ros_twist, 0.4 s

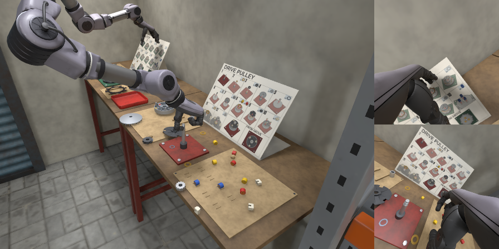R 309 -493 148, 0 1 -100, 100 -9 0, 26, tips 15 17 109, 23 74 110, 5 43 74, -11 40 66, -27 38 59. L 592 425 260, 0 0 -100, -100 0 0, 96, tips 15 12 123, 26 -105 124, 5 -106 125, -16 -106 122, -40 -102 103. Base. Camera -98 -1112 594, 47 73 -50, 84 -54 0

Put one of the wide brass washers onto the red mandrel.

right_twist: {linear: {x: -0.023, y: -0.025, z: -0.189}, angular: {x: -0.01, y: 0.00, z: -0.15}}
right_gripper: {position: 0.022}
right_thumb: {thumb_x: 0.000, thumb_y: 0.007, thumb_z: 0.000}
right_index: {index_x: -0.001, index_y: -0.002, index_z: 0.000}
right_middle: {middle_x: 0.000, middle_y: 0.000, middle_z: 0.000}
right_ring: {ring_x: 0.000, ring_y: -0.001, ring_z: -0.001}
right_little: {little_x: 0.000, little_y: 0.000, little_z: 0.000}
left_twist: {linear: {x: 0.000, y: 0.000, z: 0.000}, angular: {x: 0.00, y: 0.00, z: 0.00}}
left_gripper: {position: 0.096}
left_thumb: {thumb_x: 0.000, thumb_y: 0.000, thumb_z: 0.000}
left_index: {index_x: 0.000, index_y: 0.000, index_z: 0.000}
left_middle: {middle_x: 0.000, middle_y: 0.000, middle_z: 0.000}
left_ring: {ring_x: 0.000, ring_y: 0.000, ring_z: 0.000}
left_little: {little_x: 0.000, little_y: 0.000, little_z: 0.000}
cmd_vel: {linear: {x: 0.000, y: 0.000}, angular: {z: 0.000}}
